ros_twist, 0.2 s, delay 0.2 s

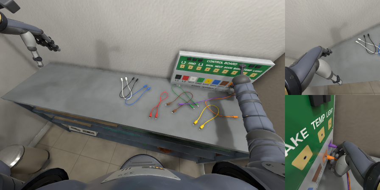R 579 -682 75, 53 -13 -84, -26 -97 -1, 1, tips 17 35 106, 18 57 109, 7 45 62, -10 43 55, -22 42 50. L 506 366 388, 0 0 -100, -100 0 0, 96, tips 15 12 123, 21 -106 124, 4 -106 125, -13 -107 122, -28 -104 102. Base. Head -2 52. Camera 125 -3 596, 62 -2 -79, -3 -100 0

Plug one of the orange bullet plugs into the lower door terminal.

right_twist: {linear: {x: 0.024, y: -0.003, z: 0.000}, angular: {x: 0.00, y: -0.12, z: -0.08}}
right_gripper: {position: 0.000}
right_thumb: {thumb_x: -0.002, thumb_y: -0.005, thumb_z: 0.004}
right_index: {index_x: 0.000, index_y: 0.005, index_z: 0.000}
right_middle: {middle_x: 0.000, middle_y: 0.000, middle_z: 0.000}
right_ring: {ring_x: 0.000, ring_y: 0.000, ring_z: 0.000}
right_little: {little_x: 0.000, little_y: 0.000, little_z: 0.000}
left_twist: {linear: {x: 0.000, y: 0.000, z: 0.000}, angular: {x: 0.00, y: 0.00, z: 0.00}}
left_gripper: {position: 0.096}
left_thumb: {thumb_x: 0.000, thumb_y: 0.000, thumb_z: 0.000}
left_index: {index_x: 0.000, index_y: 0.000, index_z: 0.000}
left_middle: {middle_x: 0.000, middle_y: 0.000, middle_z: 0.000}
left_ring: {ring_x: 0.000, ring_y: 0.000, ring_z: 0.000}
left_little: {little_x: 0.000, little_y: 0.000, little_z: 0.000}
cmd_vel: {linear: {x: -0.001, y: 0.000}, angular: {z: 0.00}}
head: {pan: 0.00, tilt: 0.00}
